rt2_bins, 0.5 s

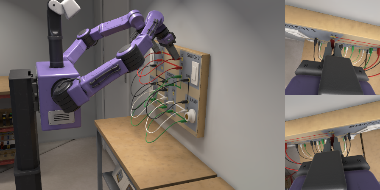R 618 -49 1315, 57 2 -82, 3 -100 0, 12. L 608 189 1318, 59 1 -81, 3 -100 0, 12. Camera -63 -1507 1563, 32 91 -27, 94 -33 2

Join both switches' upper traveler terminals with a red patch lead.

0 138 127 127 129 127 128 255 136 130 129 128 126 128 255
